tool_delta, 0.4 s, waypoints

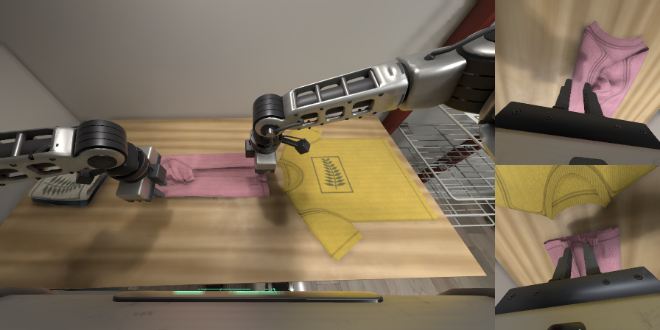R 39 419 297, -1 99 16, 2 16 -99, 22. L -227 412 219, -1 99 16, -2 -16 99, 22. Base. Head 0 54. Camera 1283, 0 81 58, 100 0 0

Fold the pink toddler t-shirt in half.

R500499461482501500500 L500496466518499500500 B500500500
